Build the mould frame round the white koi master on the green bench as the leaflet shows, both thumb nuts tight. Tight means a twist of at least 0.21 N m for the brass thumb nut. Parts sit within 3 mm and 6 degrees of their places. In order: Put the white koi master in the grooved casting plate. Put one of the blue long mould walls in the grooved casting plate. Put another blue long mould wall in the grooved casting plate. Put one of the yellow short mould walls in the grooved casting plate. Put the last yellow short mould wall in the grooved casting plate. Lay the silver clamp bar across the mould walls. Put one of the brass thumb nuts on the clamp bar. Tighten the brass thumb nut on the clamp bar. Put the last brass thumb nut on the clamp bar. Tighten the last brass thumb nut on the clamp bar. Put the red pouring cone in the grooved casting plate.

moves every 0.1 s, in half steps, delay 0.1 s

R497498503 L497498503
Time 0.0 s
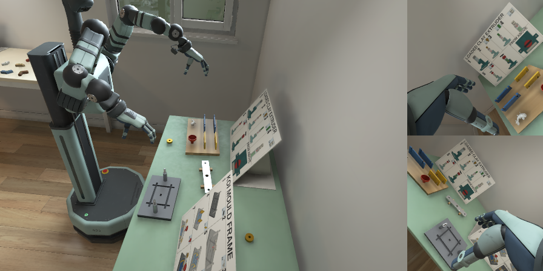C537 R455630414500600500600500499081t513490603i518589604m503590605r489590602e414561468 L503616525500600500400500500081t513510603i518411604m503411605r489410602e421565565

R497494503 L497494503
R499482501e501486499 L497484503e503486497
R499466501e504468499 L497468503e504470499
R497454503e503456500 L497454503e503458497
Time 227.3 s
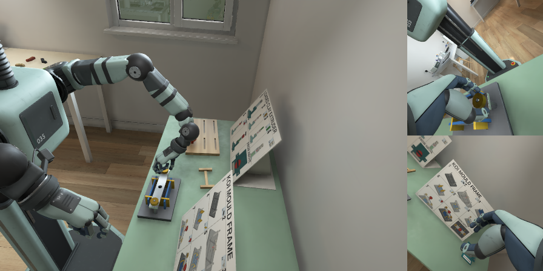C537 R452615317500600500599500489034t512516604i520563605m505563605r492534555e376567280 L476676423500600500589500545035t513484604i520437605m506437605r491466555e455578447

L496498501500490500500
hold
hold
Lt500499500i500502500m500502500
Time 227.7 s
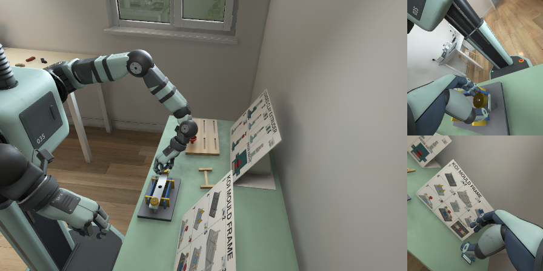C537 R452615317500600500599500489034t512516604i520563605m505563605r492534555e376567280 L476676423500600501586500552034t513484604i520437605m506437605r491466555e454578448

Lt500495500i500505500m500505500
hold
Li500505500m500505500
Lt500497500i500505500m499500500
Lt500497500i500501500m500499500
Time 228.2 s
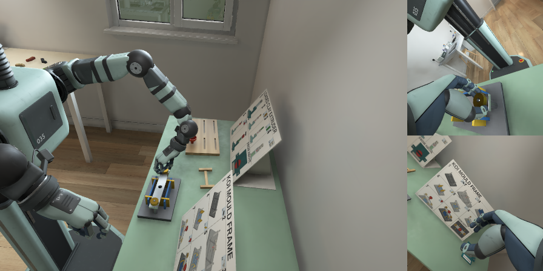C537 R452615317500600500599500489034t512516604i520563605m505563605r492534555e376567280 L476676423500600500586500551025t513479604i520443606m505441606r491466555e454578448

Lt500501500i500501500m500501500
Lt501490498i499506498m500507498r500500499
Lt502479493i498513496m499513495r500500498
Lt503471488i498516494m499516493
L499498501499502499500t502475491i498513496m499514495r500500498
L500498500499516499500t503475490i498513496m500514495r500500498
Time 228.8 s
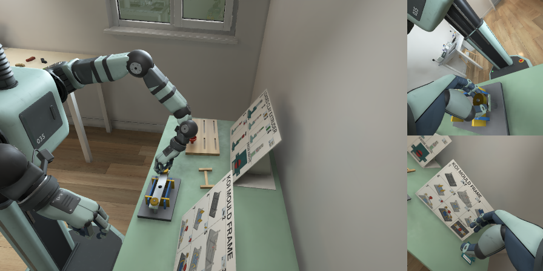C537 R452615317500600500599500489034t512516604i520563605m505563605r492534555e376567280 L476676423500600500586500551020t513476604i520445605m505442605r491466553e454578448

L500498500500530500500t503474489i498514496m500515494r500500498
L500498500500536500500r500500498
L499498501500536500500t500477491i498513496m500513495r500500498
L497498503500536500500t498482494i498511497m500511496r500500498
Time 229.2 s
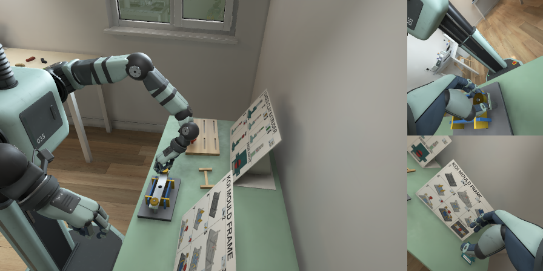C537 R453615317500600500599500489034t512516604i520563605m505563605r492534555e376567280 L476676423500600500594500533020t516476604i520444605m505443605r491466551e455580443

L497498503500538500500t497479492i498513496m500512496r500499498
L497498503500538500500t497476490i498514495m500513495r500499498
L499498501500538500500t497474489i498515495r500499498
L499498501500536500500t496474489m500513494
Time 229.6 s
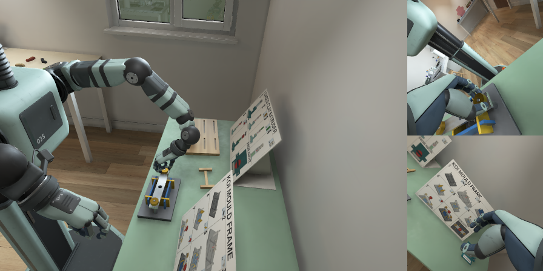C537 R452615317500600500599500489034t512516604i520563605m505563605r492534555e376566280 L476676423500600500600500507019t517476604i520445605m505444605r491465548e454582436

L499498501500536500500t495474489r500499499
L499498501500532500500
L499498501500526500500e491498473
L499498501499516499500t493474489m500512495
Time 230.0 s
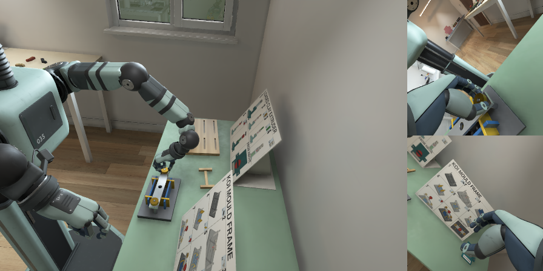C537 R452615317500600500599500489034t512516604i520563605m505563605r492534555e376566280 L476676423500600500599500483019t518476604i519445605m505444605r491464547e452582430

hold
Lt491475489
L499498501500502500500
Lt497481493i499511496m500509496
Lt497493498i500504499m500503499
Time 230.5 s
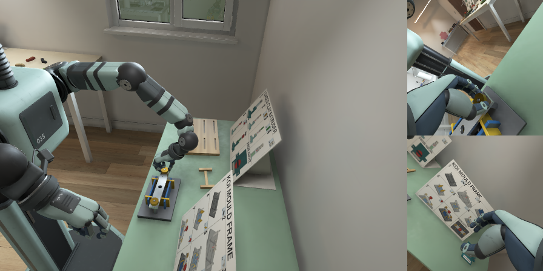C537 R452615317500600500599500489034t512516604i520563605m505563605r492534555e376566280 L476676423500600500598500479019t519476604i519444605m505444605r491464547e452582430

Lt500501500i500499500m500499500
hold
Lt499501500m500499500
L497498503t499501500i499500500
Lt499503500i500498500m500497500
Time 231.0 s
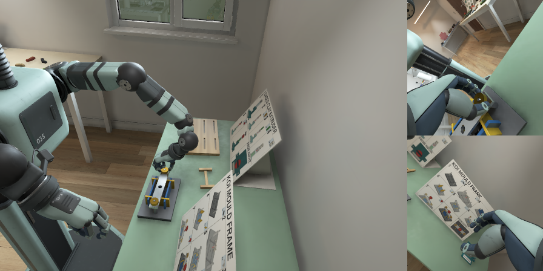C537 R452615317500600500599500489034t512516604i520563605m505563605r492534555e376566280 L476676423500600500598500479024t520478604i519442605m504442605r491464547e452582430

Lt497506500i500495500m501494500r500501502
Lt495506501i501495500r500502505
Lt495504501i500497500m501498500r500502506
Li500499500
Lt498500500r500500504
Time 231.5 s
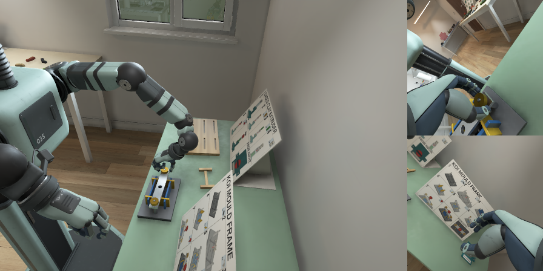C537 R452615317500600500599500489034t512516604i520563605m505563605r492534555e376566280 L476676423500600500598500478035t515484605i520437606m505437605r491466552e452582430

hold
Lt499500500
hold
Lt499500500
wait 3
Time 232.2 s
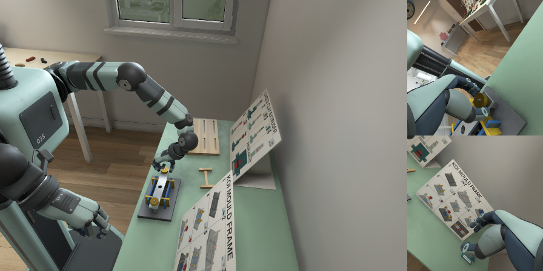C537 R452615317500600500599500489034t512516604i520563605m505563605r492534555e376566280 L476676423500600500598500478034t513484605i520437606m506437605r491466555e452582430

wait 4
L497496503
L497490503
L498484504
L501478507500494500500
L504474516501486499500
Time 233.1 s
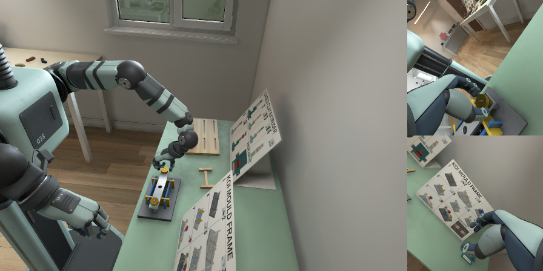C537 R452615317500600500599500489034t512516604i520563605m505563605r492534555e376566280 L476673423500600500598500480034t513484605i520437606m506437605r491466555e451579430

L508480529500472500500
L511490541500458500500
L518494554500446500500
L519496561500440500500
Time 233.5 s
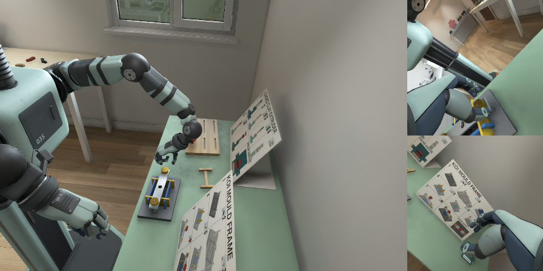C537 R452615317500600500599500489034t512516604i520563605m505563605r492534555e376566280 L479671431500600500600500508034t513484605i520437606m506437605r491466555e454577442

L519496564499436499500
L519494561499436499500
L521494563500436500500
L521494563500434500500
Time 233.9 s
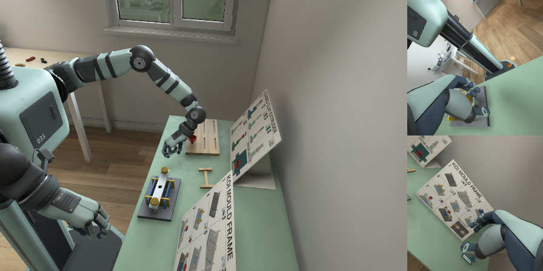C537 R452615317500600500599500489034t512516604i520563605m505563605r492534555e376567280 L484670444500600500586500552034t513484605i520437606m506437605r491466555e454577461

L522496564500434500500
L521496563499436499500
L519494564499434499500
L521494563500434500500
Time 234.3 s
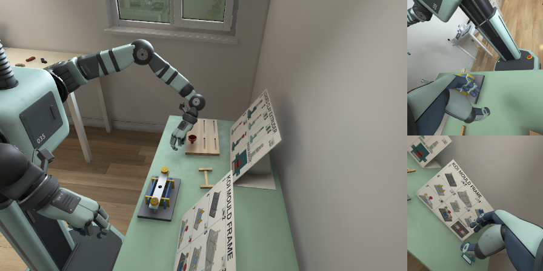C537 R453615317500600500599500489034t512516604i520563605m505563605r492534555e376567280 L489669457500600500552500585034t513484605i520437606m506437605r491466555e450577478

L521494563500436500500
L522494562500436500500
L519494561500434500500
L519494561501434499500
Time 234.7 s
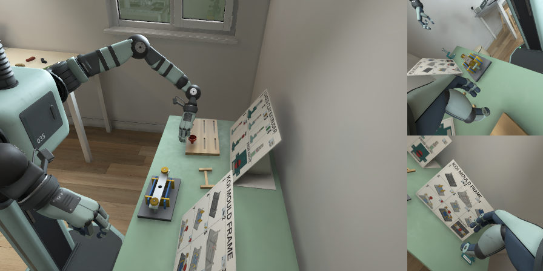C537 R452615317500600500599500489034t512516604i520563605m505563605r492534555e376567280 L494668470500600500507500600034t513484605i520437606m506437605r491466555e443577491

L521494563501436499500
L522496562501436499500
L519500556500436500500e468502539
L514506547499438499500
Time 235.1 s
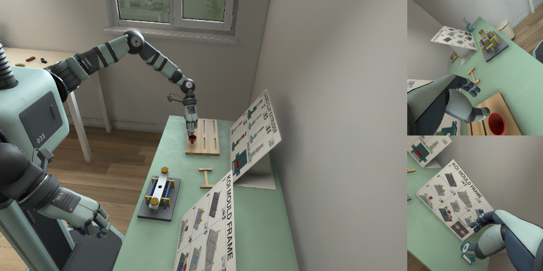C537 R452615317500600500599500489034t512516604i520563605m505563605r492534555e376567280 L499668483500600500461500592034t513484605i520437606m506437605r491466555e436576500

L509514533499448499500
L506520519501456499500
L504522507501466499500
L500518503500476500500
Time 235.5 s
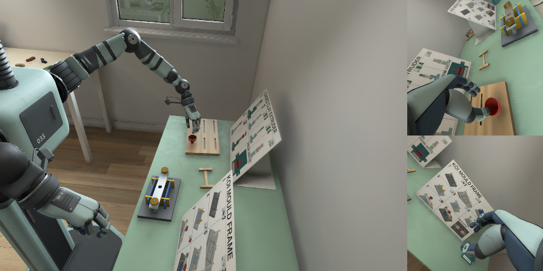C537 R452615317500600500599500489034t512516604i520563605m505563605r492534555e376567280 L500672488500600500433500574034t513484605i520437606m506437605r491466555e433576503

L497510500500488500500
hold
hold
hold
hold
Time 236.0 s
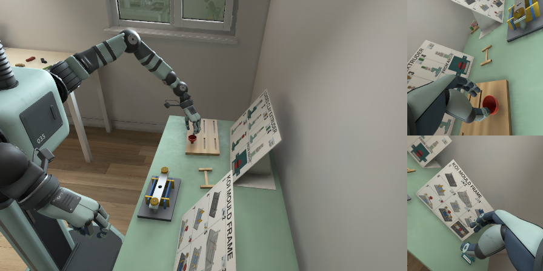C537 R452615317500600500599500489034t512516604i520563605m505563605r492534555e376567280 L500673488500600500429500571034t513484605i520437606m506437605r491466555e433577504

hold
L499498496
hold
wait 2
L499504501t500503500i500497500m500497500
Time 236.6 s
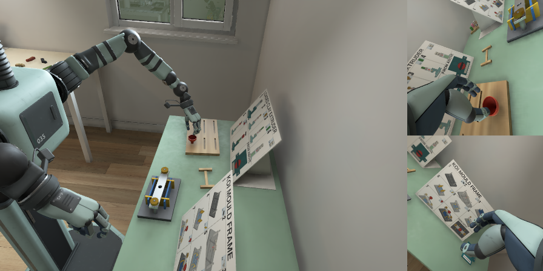C537 R452615317500600500599500489034t512516604i520563605m505563605r492534555e376567280 L500673487500600500429500571034t513484605i520437606m506437605r491466555e433577503

L499508501t500507500i500493500m500493500
L500512503t500510500i500490500m500490500
L500514503m500492500
L500512503t500505500
